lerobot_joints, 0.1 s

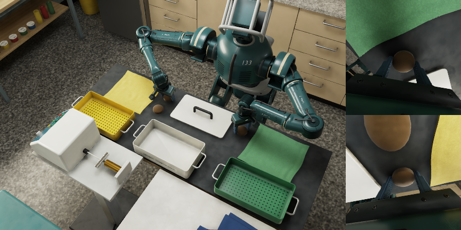R joints 84 80 -97 131 -85 93 -130, 258 -312 18, -30 0 -95, 1 -100 0, 56. L joints 84 45 -97 141 79 -86 146, 270 135 18, 0 0 -100, 77 -64 1, 56. Torso joints 299. Base. Camera 1288 446 1420, -51 -37 -77, -52 85 -6
{"right_j1.pos": 84.3, "right_j2.pos": 80.1, "right_j3.pos": -96.9, "right_j4.pos": 130.9, "right_j5.pos": -85.3, "right_j6.pos": 92.6, "right_j7.pos": -129.6, "right_grip.pos": 51, "left_j1.pos": 84.5, "left_j2.pos": 45.2, "left_j3.pos": -96.7, "left_j4.pos": 140.7, "left_j5.pos": 79.1, "left_j6.pos": -86.1, "left_j7.pos": 146.0, "left_grip.pos": 51, "t1.pos": 298.8, "forward.pos": 0.0, "left.pos": 0.0, "turn_left.pos": 0.0}

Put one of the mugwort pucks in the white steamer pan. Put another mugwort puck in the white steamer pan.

{"right_j1.pos": 84.4, "right_j2.pos": 80.1, "right_j3.pos": -96.9, "right_j4.pos": 130.9, "right_j5.pos": -85.3, "right_j6.pos": 92.7, "right_j7.pos": -129.6, "right_grip.pos": 40, "left_j1.pos": 84.5, "left_j2.pos": 45.2, "left_j3.pos": -96.7, "left_j4.pos": 140.8, "left_j5.pos": 79.1, "left_j6.pos": -86.1, "left_j7.pos": 146.0, "left_grip.pos": 40, "t1.pos": 298.8, "forward.pos": -0.1, "left.pos": 0.0, "turn_left.pos": 0.0}
